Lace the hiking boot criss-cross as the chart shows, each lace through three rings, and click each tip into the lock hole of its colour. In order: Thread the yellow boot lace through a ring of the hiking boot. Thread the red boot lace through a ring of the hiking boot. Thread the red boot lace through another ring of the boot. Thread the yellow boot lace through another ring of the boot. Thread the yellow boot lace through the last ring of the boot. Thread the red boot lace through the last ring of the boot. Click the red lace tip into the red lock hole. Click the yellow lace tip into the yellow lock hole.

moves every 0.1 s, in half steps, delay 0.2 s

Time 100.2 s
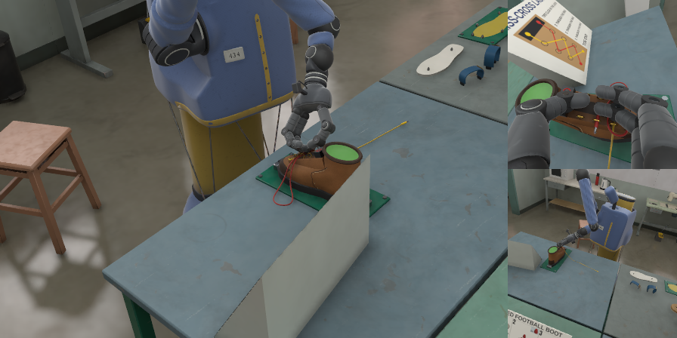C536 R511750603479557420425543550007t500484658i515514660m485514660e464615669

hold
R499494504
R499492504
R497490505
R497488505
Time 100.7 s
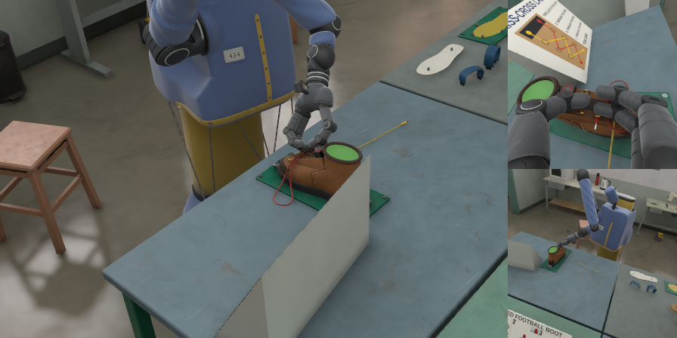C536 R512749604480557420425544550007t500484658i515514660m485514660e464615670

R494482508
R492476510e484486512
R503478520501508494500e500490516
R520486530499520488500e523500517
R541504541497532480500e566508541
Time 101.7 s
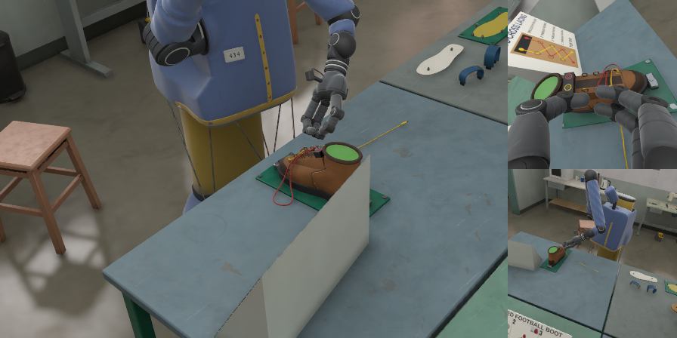C536 R524751617466560428459559569007t500484658i515514660m485514660e484619682

R499496504500502498500
hold
hold
hold
hold
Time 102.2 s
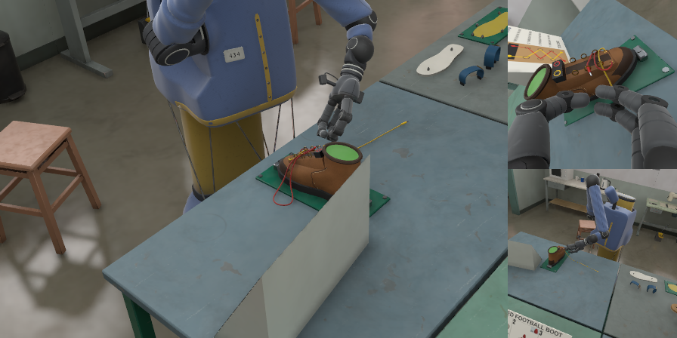C536 R528754619462561431469562572007t500484658i515514660m485514660e487621682

R500498502
R500498500
hold
hold
hold
R466480480495472514500
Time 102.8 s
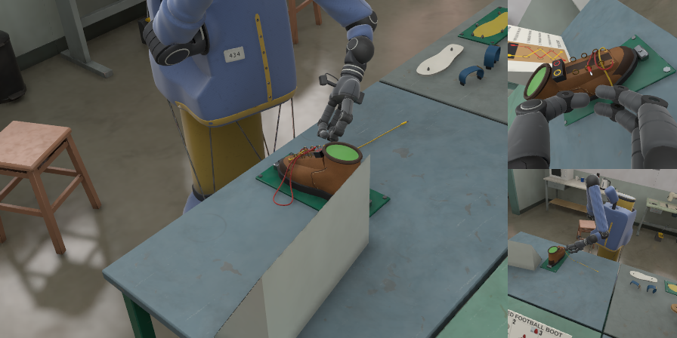C536 R528754619462561431469562572007t500484658i515514660m485514660e487621681

R433462455492444525500
R420456450490438525500e412446501
R429460454491444523500e410454495
R446470464493456520500
R462482472496468516500
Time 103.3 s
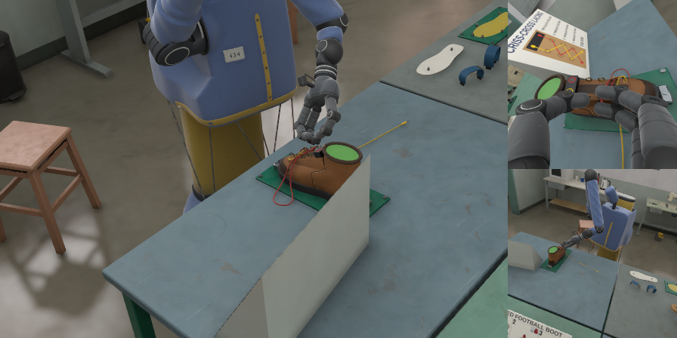C536 R514746608484551416433557547007t500484658i515514660m485514660e470611682

R485502479498482509500
R501518487499494502500
R506520492
R508514498
R505506503
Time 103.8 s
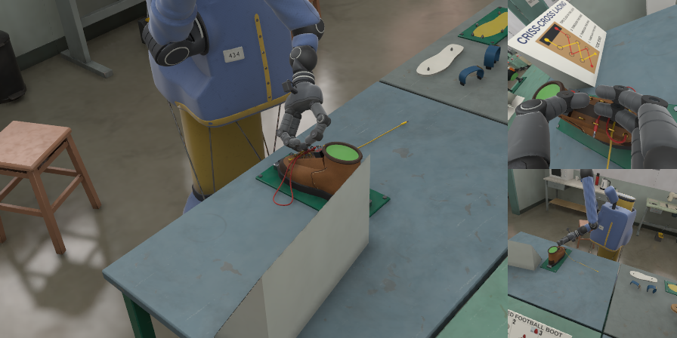C536 R510748602494549413423553535007t500484658i515514660m485514660e464610678

R506500507
R506498509
R507500511
R507500511
R506498509
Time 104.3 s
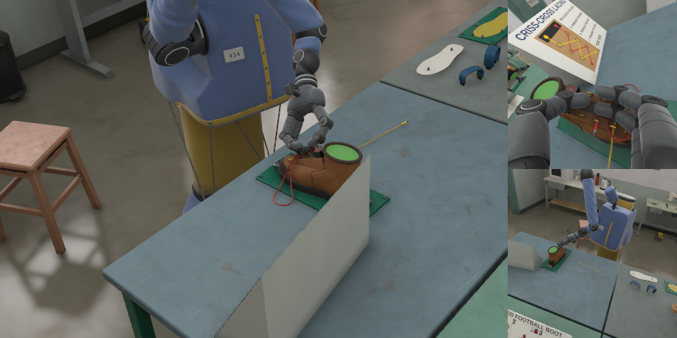C536 R512749603494549413423553535007t500484658i515514660m485514660e467612677

hold
hold
R501494504
R499492504
R497490505
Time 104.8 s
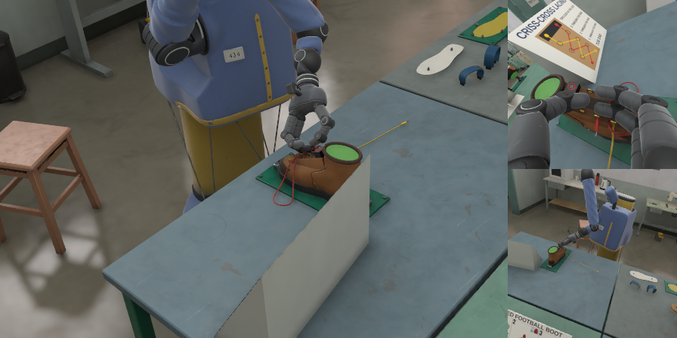C536 R512749604494549413423553535007t500484658i515514660m485514660e468612678

R497486505e494494508
R494478508
R491472513500504498500
R500474518503524489500
R514480523509546479500
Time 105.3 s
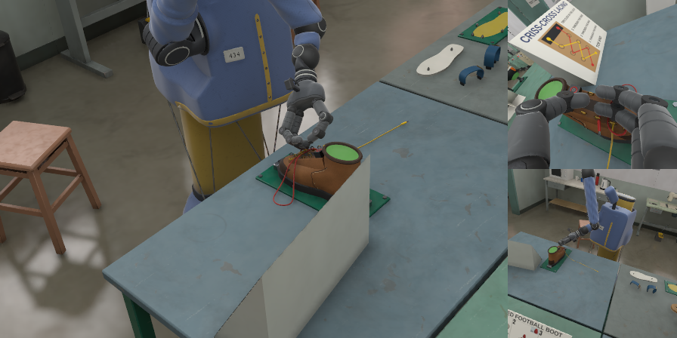C536 R511745605493549413423553536007t500484658i515514660m485514660e464609681

R521484526510560473500e530512505
R526490529512562472500e533516498
R538502536509548479500e540522494
R550520543507530486500e550528494
R563548540504514493500e568540492
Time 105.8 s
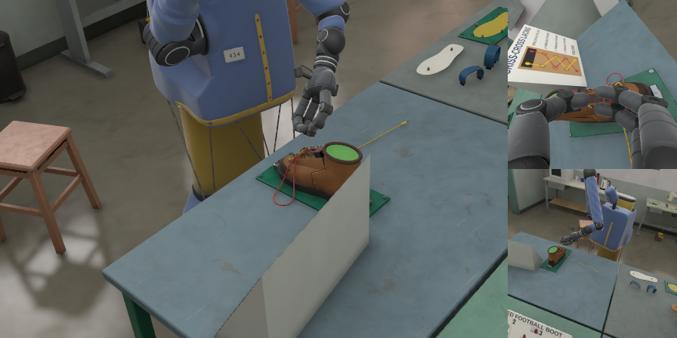C536 R516743613467560428461561569007t500484658i515514660m485514660e471611682

R565564531503504497500e573548488
R544546518
R515514509
hold
hold
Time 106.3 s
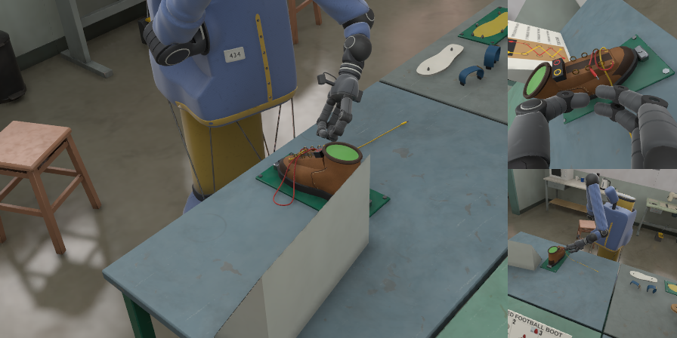C536 R528754619464563431467560573007t500484658i515514660m485514660e484619682

R479500491506496499500
R460504481510492500500
R458504479508494500500
R472504486504496501500
R485504491502498500500
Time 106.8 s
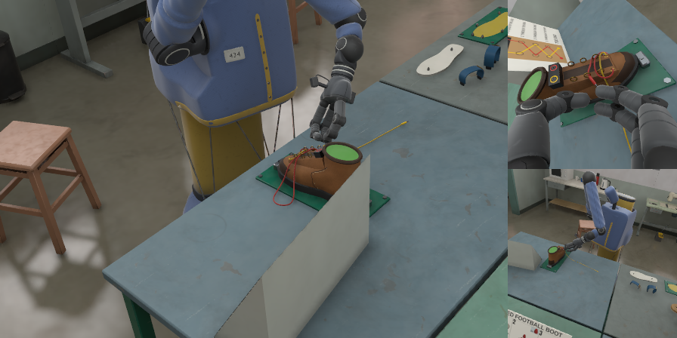C536 R521755616467567433465557574007t500484658i515514660m485514660e476617676

R492506492
R494508491
R494508491e504508493
R497504495
hold
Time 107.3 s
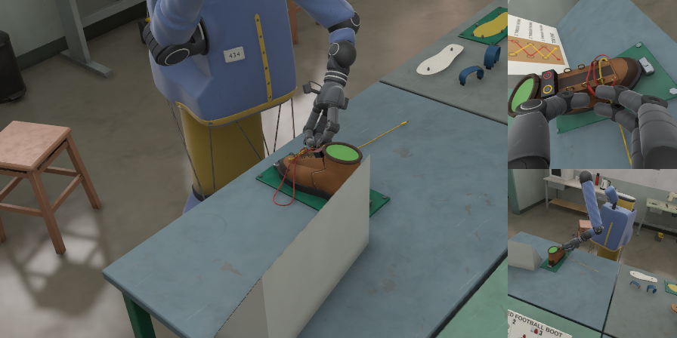C536 R518757613468568434464556575007t500484658i515514660m485514660e474618672

hold
R501498504
hold
R501498504
R501498504
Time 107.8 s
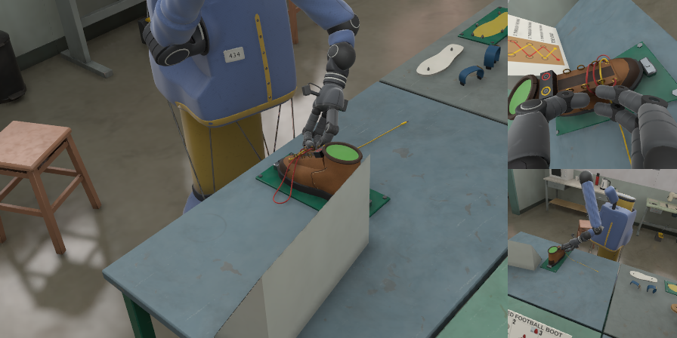C536 R518758613468568434464556575007t500484658i515514660m485514660e474618672

R501498504
hold
hold
R500498502
R500500500
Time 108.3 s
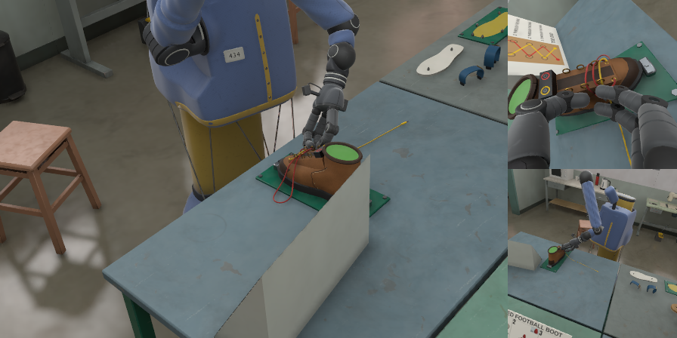C536 R518758613468568434464556575007t500484658i515514660m485514660e474618672

R500502498
R500502498
R500502498
R500502498500502502500
R500498502500500500500
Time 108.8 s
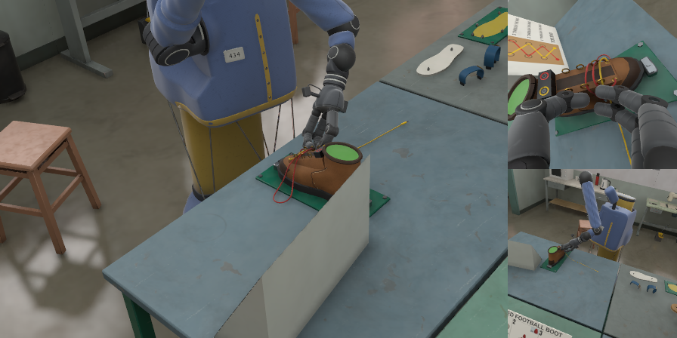C536 R518759612468568434464556575007t500484658i515514660m485514660e474619672

hold
hold
hold
hold
Ri500501501
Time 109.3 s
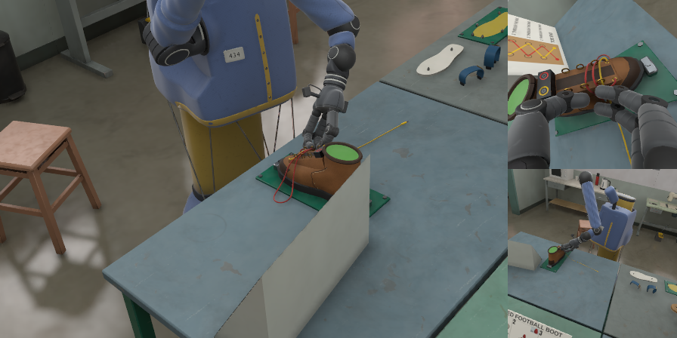C536 R518759612468568434464556575007t500484658i515513660m485514660e474619672

hold
hold
R498498499499502502500
R497500497
hold
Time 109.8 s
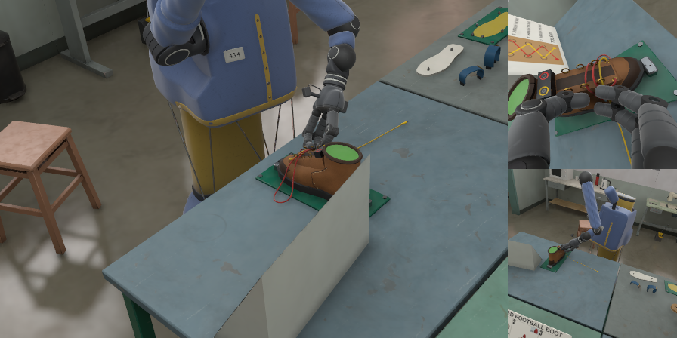C536 R518759612468568434464556575007t500484658i515513660m485514660e474619672

R500498502t500500501i500501502
hold
R500498502
hold
hold
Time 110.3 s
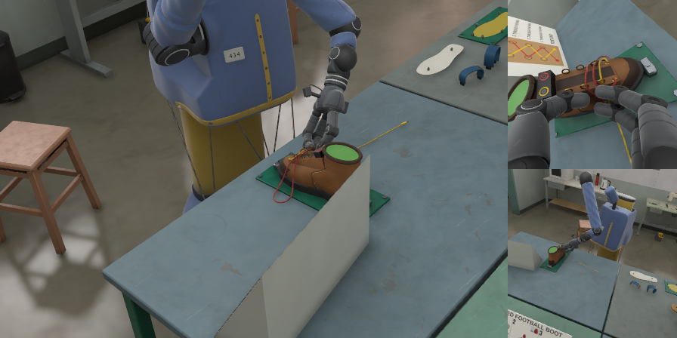C536 R518759612466567434464556575006t500485659i515513660m485514660e475619672

hold
Rt500502500i500499501m500498500
Rt500505500i500495501m500495500
Rt500505500i500495500m500495500
Rt500505500i500495500m500495500
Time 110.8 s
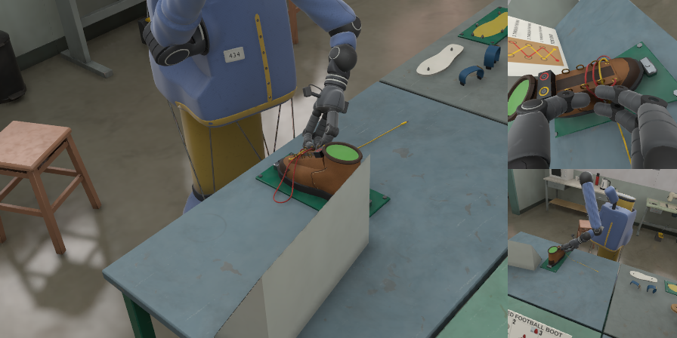C536 R518759612466567434464556575003t500486659i515512660m485512660e475619672

Rt500504500i500500499m500495500
Rt500504500m500495500
Rt500504500m500495500
R503498503t500500499i500499500m500499499
R506500507t500502498i500496500m500497498
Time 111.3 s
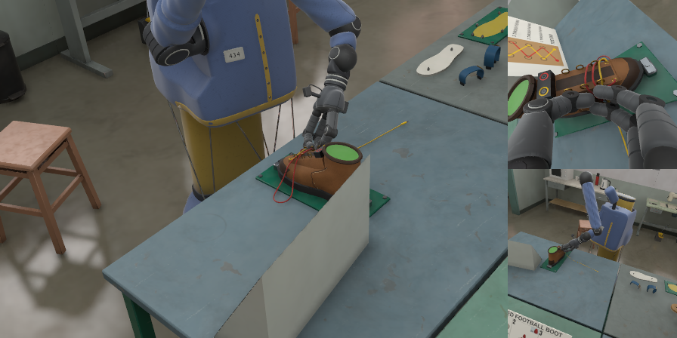C536 R518759612466567434464556575000t500493659i515511659m485506661e475619672

R509502510t500504497i500495499m500496497
R509502512t500505496i500495498m500495497
R506500509t500505497
R503498505
Ri500498499
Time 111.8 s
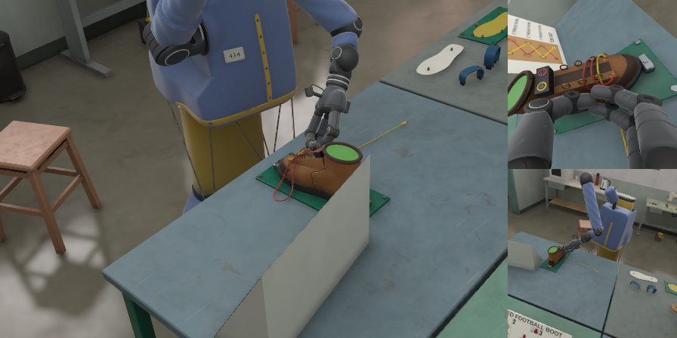C536 R520760614467567434464556575000t500494658i515507659m485505660e477620673

Rt500501499i500499500m500499499
Rt500499500i500501501m500500499
Rm500501500
Rt500498500i500503500m500503500
Rt500495501i500505501m500506501
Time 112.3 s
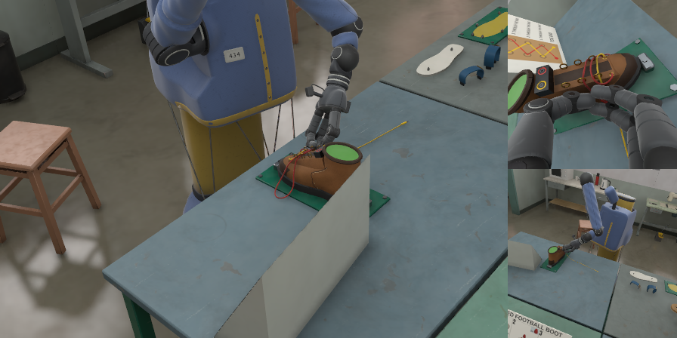C536 R520759614467567434464556575000t500493658i515507659m485506660e477620673

Rt500493501i500506501m500507501
Rm500506500
Rt500496500
hold
hold
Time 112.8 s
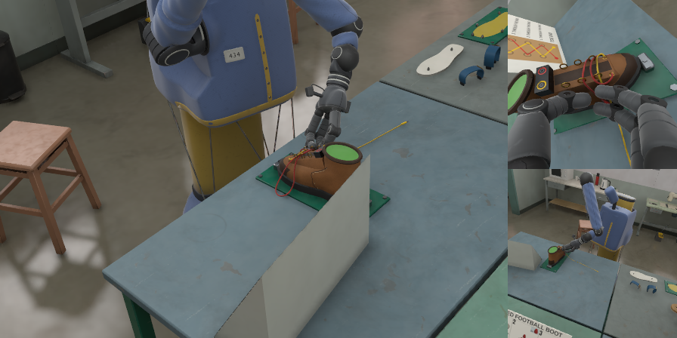C536 R520759614467567434464556575005t500486659i515514660m485513660e477620673

hold
hold
R504492507
R505486513
R509482518
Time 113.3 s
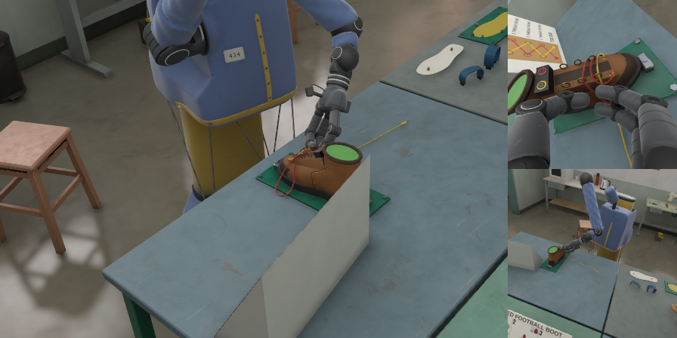C536 R520759614467567434464556575007t500484659i515514660m485514660e477620673

R513482519
R529480524
R542480527
R530486520
R510494508
